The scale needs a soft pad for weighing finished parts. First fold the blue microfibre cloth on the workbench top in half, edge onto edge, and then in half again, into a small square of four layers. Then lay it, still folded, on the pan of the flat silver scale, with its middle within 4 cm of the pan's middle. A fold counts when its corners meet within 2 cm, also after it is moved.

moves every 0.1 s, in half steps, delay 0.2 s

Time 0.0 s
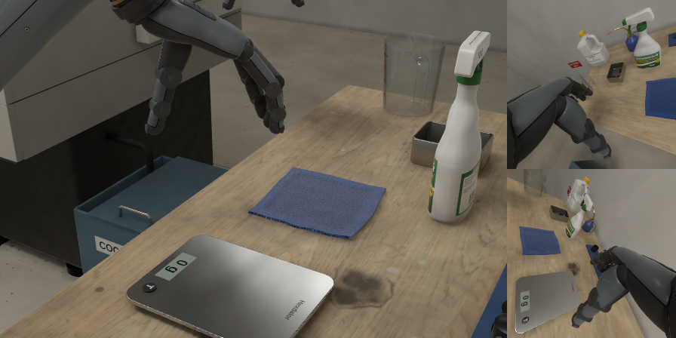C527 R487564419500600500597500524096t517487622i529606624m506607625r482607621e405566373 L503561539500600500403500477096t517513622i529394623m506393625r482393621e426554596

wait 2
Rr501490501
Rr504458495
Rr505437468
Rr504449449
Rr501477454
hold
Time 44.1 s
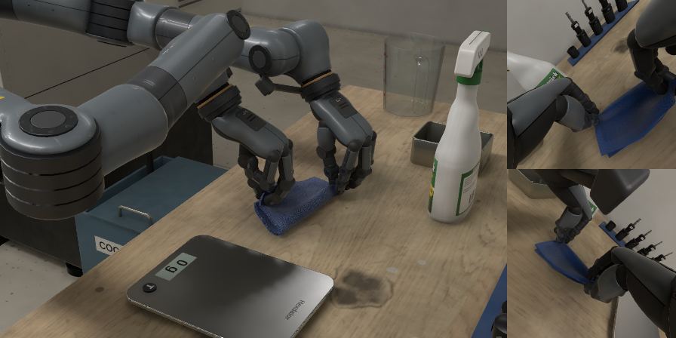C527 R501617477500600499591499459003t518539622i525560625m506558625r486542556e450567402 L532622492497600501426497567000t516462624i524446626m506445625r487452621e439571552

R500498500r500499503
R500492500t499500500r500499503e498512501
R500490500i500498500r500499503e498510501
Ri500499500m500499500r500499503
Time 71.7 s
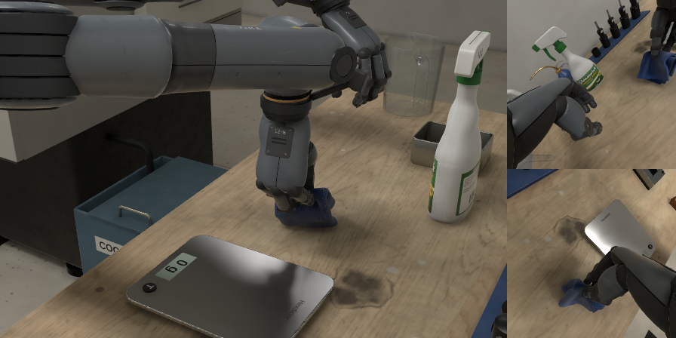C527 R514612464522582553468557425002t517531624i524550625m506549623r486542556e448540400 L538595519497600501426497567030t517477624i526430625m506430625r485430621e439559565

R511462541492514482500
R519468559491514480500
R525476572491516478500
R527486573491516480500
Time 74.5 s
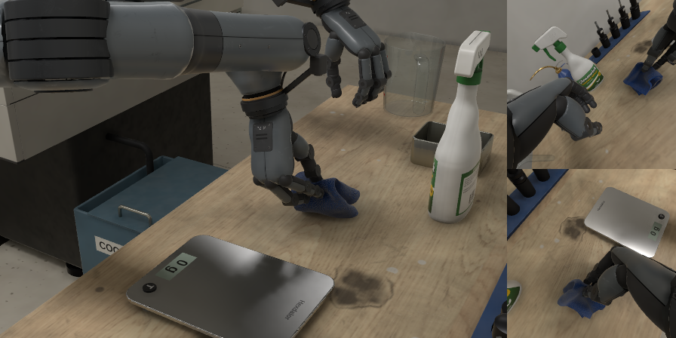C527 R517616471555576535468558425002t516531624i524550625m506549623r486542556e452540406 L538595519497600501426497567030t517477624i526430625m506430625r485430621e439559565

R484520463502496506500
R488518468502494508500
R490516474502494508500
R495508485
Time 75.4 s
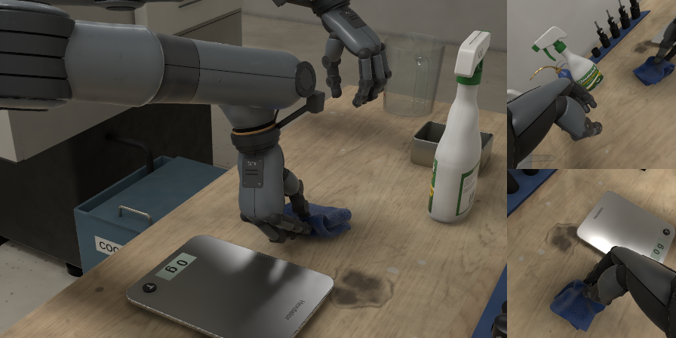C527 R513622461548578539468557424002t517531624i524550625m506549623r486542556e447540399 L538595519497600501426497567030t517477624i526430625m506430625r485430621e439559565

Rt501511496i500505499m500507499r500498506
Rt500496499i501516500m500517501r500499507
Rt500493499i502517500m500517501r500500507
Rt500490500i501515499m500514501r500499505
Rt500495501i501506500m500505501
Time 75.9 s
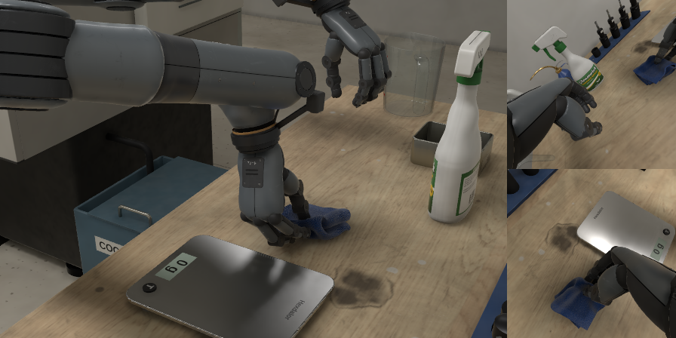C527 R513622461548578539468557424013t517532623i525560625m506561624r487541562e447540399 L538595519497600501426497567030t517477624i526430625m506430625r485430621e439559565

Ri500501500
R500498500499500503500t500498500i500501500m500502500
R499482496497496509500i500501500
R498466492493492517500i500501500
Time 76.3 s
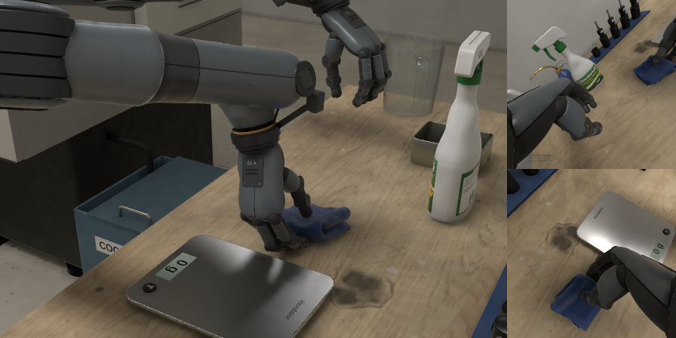C527 R513622461548578539468557424029t516524624i526570625m506569625r487540566e447540399 L538595519497600501426497567030t517477624i526430625m506430625r485430621e439559565

R501464496490492520500t500496500i500503500m500504500
R503472503489492518500m500503500
R504476507491494518500
R505476509491494518500t500498500i500502500m500502500
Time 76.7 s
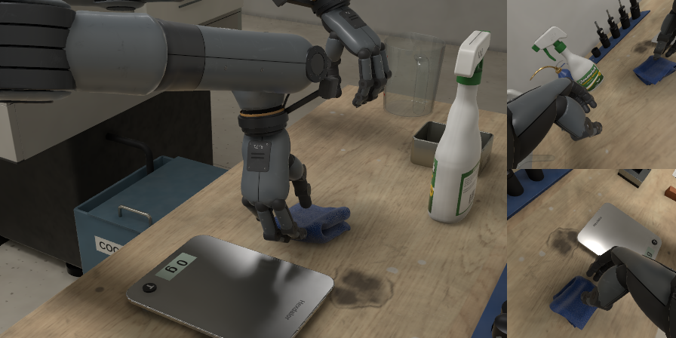C527 R513617460538585537466550420033t516522623i526571625m506572624r487540566e448539400 L538595519497600501426497567030t517477624i526430625m506430625r485430621e439559565

R508478512489494518500m500501500
R510480518490494520500
R510480520490496520500
R511482522490496520500t500498500i500501500m500501500
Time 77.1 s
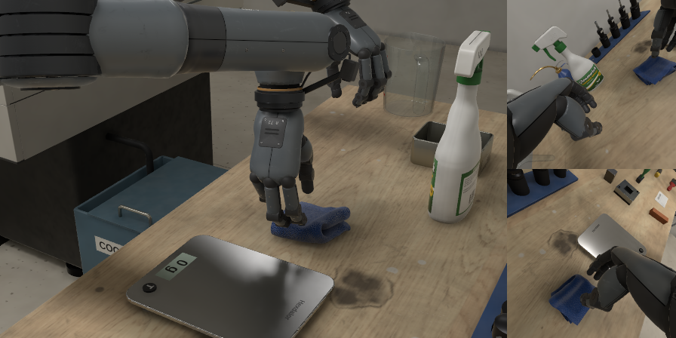C527 R513612461524592531464539415039t516519624i526574625m506575624r487540566e452538407 L538595519497600501426497567030t517477624i526430625m506430625r485430621e439559565

R509488522486494515500
R510492524484492509500i500501500
R510494524483490505500
R509494522483490505500
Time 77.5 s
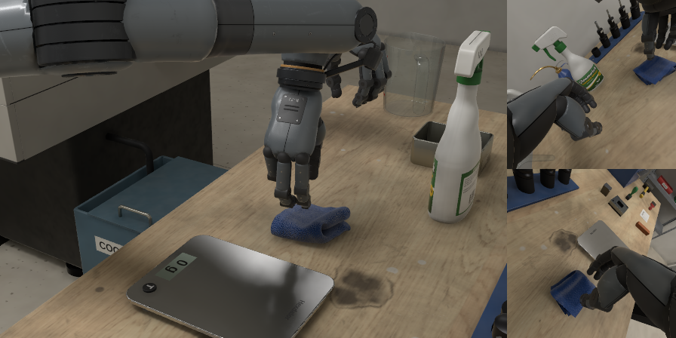C527 R515608466509597524463525411041t516518623i526575625m506576624r487540566e458538418 L538595519497600501426497567030t517477624i526430625m506430625r485430621e439559565

R504496513
hold
hold
R499500498
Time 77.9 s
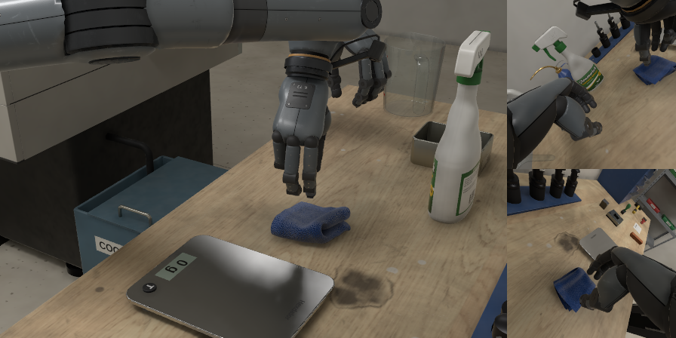C527 R517607470504599513468514406042t516517623i526576625m506576624r487540566e462539427 L538596520497600501426497567030t517477624i526430625m506430625r485430621e439559565

R501500502498502501500t501501500 L498500501
R504502507495508504500i500499500m500499500 L487508506
R506504513489514506500 L472514511
R507506517485518507500 L467518515
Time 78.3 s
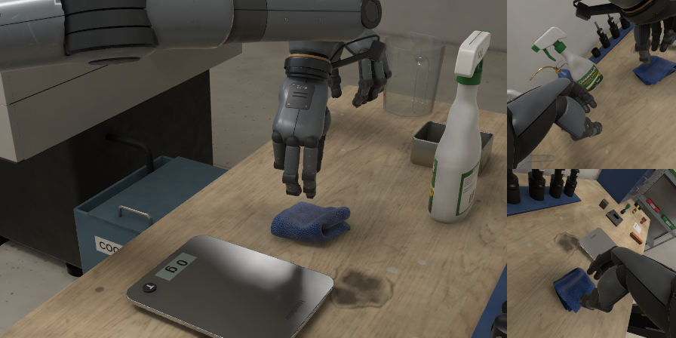C527 R517607470504599512466513407042t517518623i526576625m506576624r487540566e462539429 L537595519497600501426497567030t517477624i526430625m506430625r485430621e439560567

R508506518485518507500e509510560 L467518515
R509512516487518506500e508512565 L466518513
R511516515487518506500e505524568 L466516511
R509520514487518506500e503532568 L468516510
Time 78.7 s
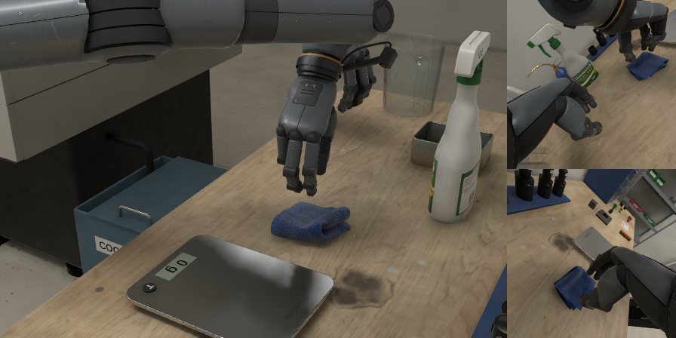C527 R519609473500600502454502411041t517518624i526575625m506575624r487540566e465542442 L530599522497600501426497567030t517477624i526430625m506430625r485430621e435566577

R507522515487516506500e498532574 L469516510
R505532509492510502500 L481510506
R503540503
R501530497
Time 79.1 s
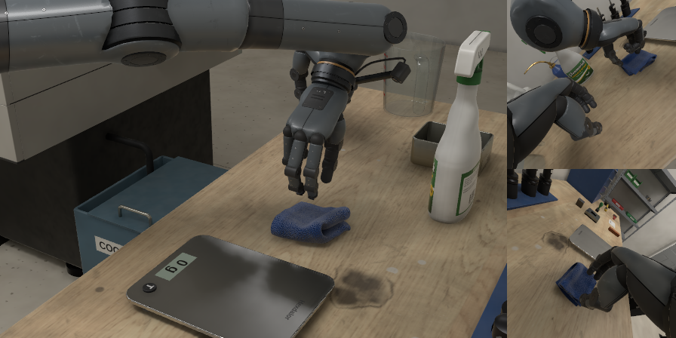C527 R520613475495600494444492417041t517518624i526575625m506575624r487540566e465548454 L524603524497600501426497567030t517477624i526430625m506430625r485430621e432569583

hold
hold
hold
hold
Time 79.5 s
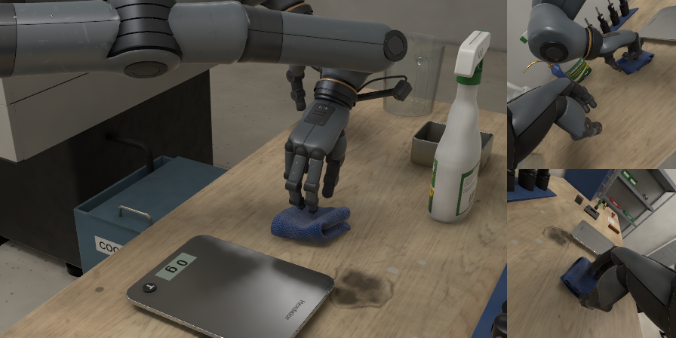C527 R521619475495600493443491418041t517518624i526575625m506575624r487540566e465552457 L524603524497600501426497567030t517477624i526430625m506430625r485430621e431569584

hold
R499510498
R499520498
R500524500
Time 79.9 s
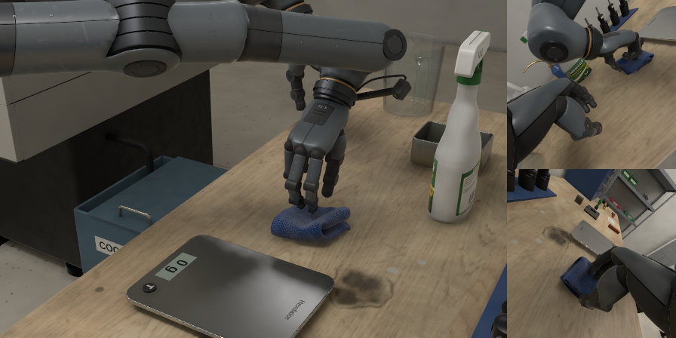C527 R521619476495600493443491418041t517518624i526575625m506575624r487540566e465552457 L524603524497600501426497567030t517477624i526430625m506430625r485430621e431569584

R501520502
R500516500
R500512500
R500508500
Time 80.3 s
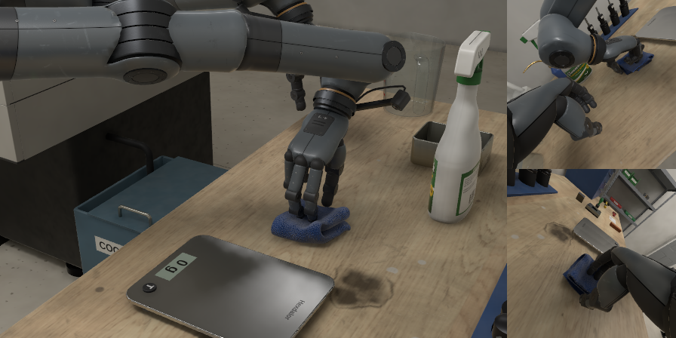C527 R521623476495600493443491418041t517518624i526575625m506575624r487540566e465555458 L523603524497600501426497567030t517477624i526430625m506430625r485430621e431569584

Ri500501500
Rm500501501
hold
Rt500502500i500498500m500498500
R499504498501500502500t500503500i500499500m500499500
R497504497499500503500t500502500m500498500
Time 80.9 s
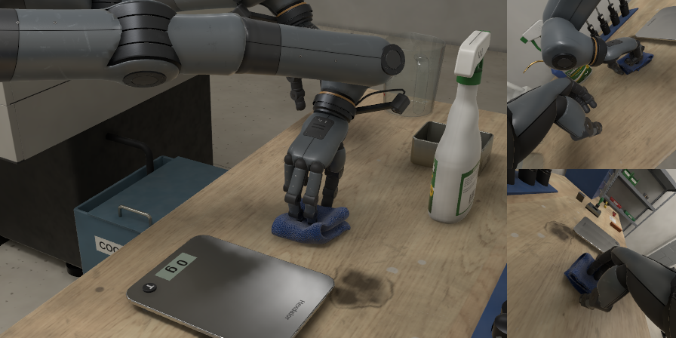C527 R520624476495600492443491418040t517518623i526575624m506575624r487540566e464556459 L523603524497600501426497567030t517477624i526430625m506430625r485430621e431569584

R497504497m500500501
R497502497498500501500t500504499i500498500m500499500r500500499 L500500500
R496502495500500500500t500508499i500497500m500498500r500500497
R496502495i500497500m500498500
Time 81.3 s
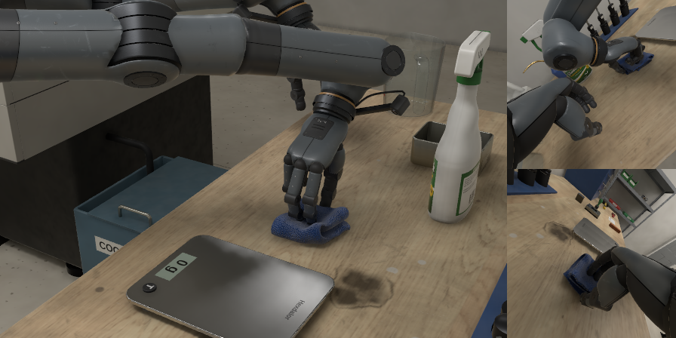C527 R520624475494599491443489419035t517521623i526572624m506572624r487540566e464556459 L523603524497600501426497567030t517477624i526430625m506430625r485430621e431569584

R496502495504500499500t500505499i500498500m500498500r500500497
R496502495505500496500t500504499i500498500m500498500r500500497
R496502493505500496500i500498500r500500497
R496500493505500496500t500503500m500499500r500500497
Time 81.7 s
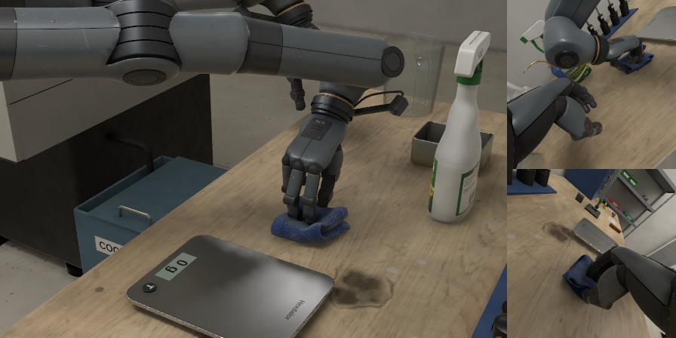C527 R519624474495600492443491418023t517529622i525568624m506568623r487540562e465553455 L523603524497600501426497567030t517477624i526430625m506430625r485430621e431569584

R496502493505500496500i500499500m500499500r500500497
R496502495506500498500t500502500i500499500m500499501
R497500497504500499500t500502500i500499500m500499501r500501498
Rt500502500
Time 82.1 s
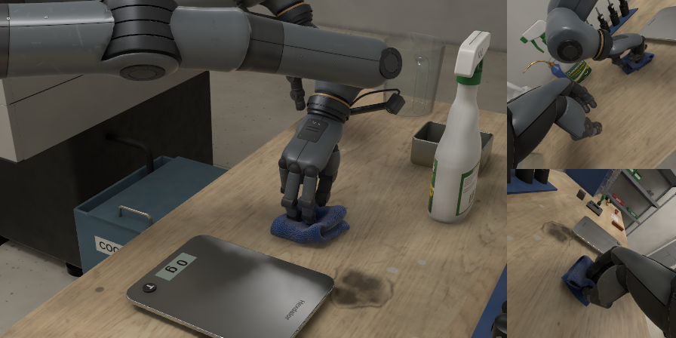C527 R518624473497600496443495418018t517531622i525565623m506565623r487540559e465550450 L523603524497600501426497567030t517477624i526430625m506430625r485430621e431569584

Rt500503500i500499501m500499501r500501499
Rr500501499
Rt500502500i500498500m500499500r500501499
Rt500503500i500498500m500498500r500501499
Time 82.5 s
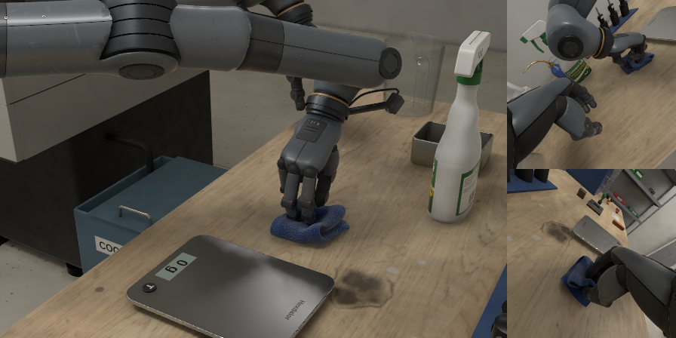C527 R518623473498600496443496418013t517534622i525564624m506564624r487542557e465550449 L523603524497600501426497567030t517477624i526430625m506430625r485430621e431569584

R500504500i500498500
Rt500505499i500497500m500497500r500501500 L500500500
R500502500t501509497i500494498m500494498
R500500500t501510497i499493498m500494498
hold
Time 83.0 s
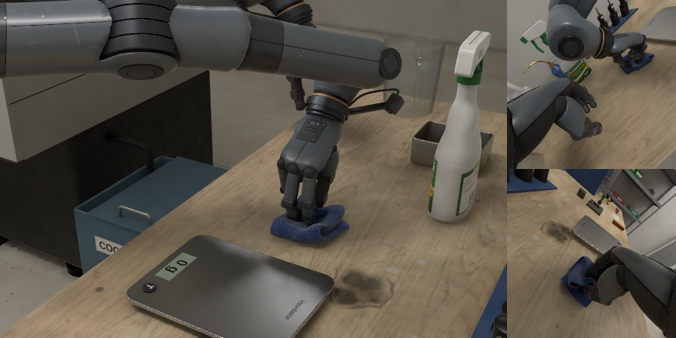C527 R518623472498600496443496418010t517536622i525562624m506562623r486542556e465550449 L523603524497600501426497567030t517477624i526430625m506430625r485430621e431569584

R503498501m500496499
R501490502t501508497m500495499
R500480500i500494499
R497474497t501509497
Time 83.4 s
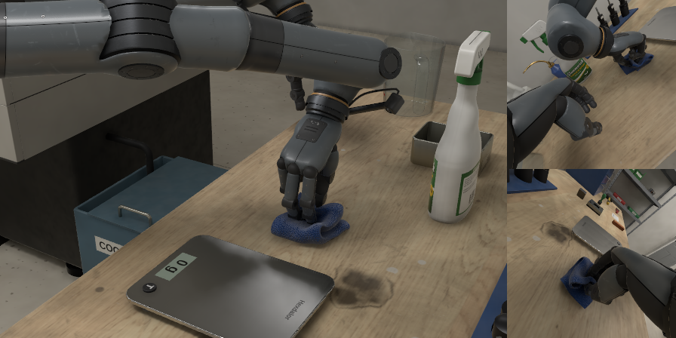C527 R518623472498600496443496418005t517539622i525560624m506560623r486543557e465550449 L523603524497600501426497567030t517477624i526430625m506430625r485430621e431569584

R496472495
R498482494t501510497i500494498m500495498
R499494498
hold
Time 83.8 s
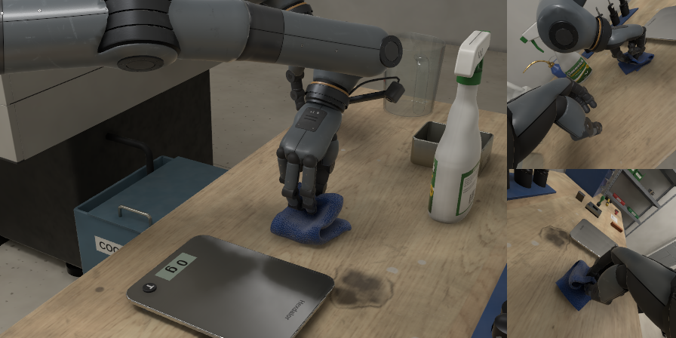C527 R518618472498600497443496418004t517539622i525559624m506559623r486543557e465546446 L523603524497600501426497567030t517477624i526430625m506430625r485430621e431569584

R500500500i499494498
R497496497502500499500m500494498
R492478488512496492500
R488460481520492485500
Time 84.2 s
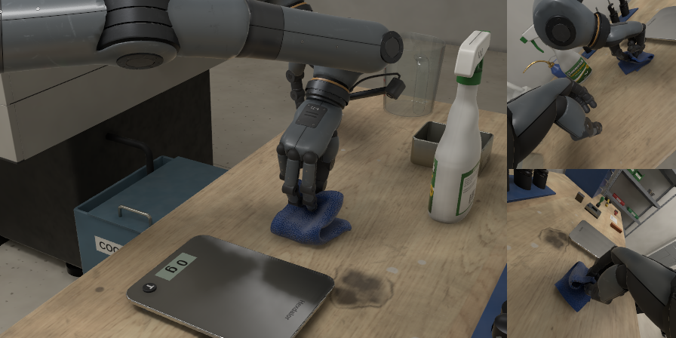C527 R518617472498600497443496418004t517539622i525559624m506559623r486543557e465545446 L523603524497600501426497567030t517477624i526430625m506430625r485430621e431569584

R488450483522494485500t501511496i499493498
R495450491523498486500
R504450507525500486500
R510456512521500487500e482470468
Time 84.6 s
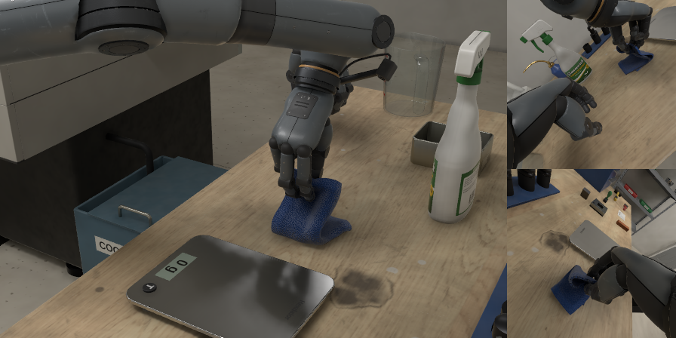C527 R516610469506599509446511416003t517539622i525559624m506558623r486543557e463537433 L523603524497600501426497567030t517477624i526430625m506430625r485430621e431569584

R507474508512500492500e489480487
Re497494497
hold
R500500500
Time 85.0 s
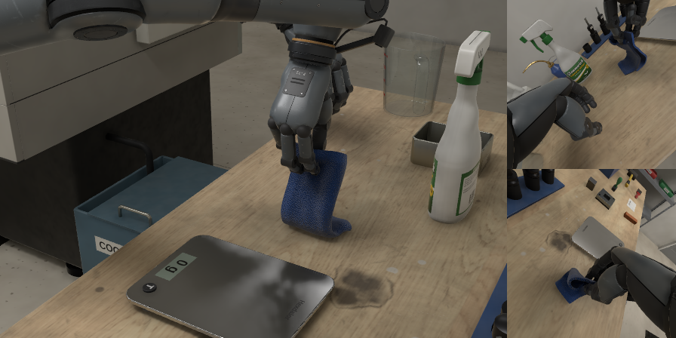C527 R518601471515596523448528419003t517539622i525558624m506557623r486543557e459531425 L523603524497600501426497567030t517477624i526430625m506430625r485430621e431569584

hold
R500498500
R504480505505496496500
R510456512512492492500
R512444517512494492500
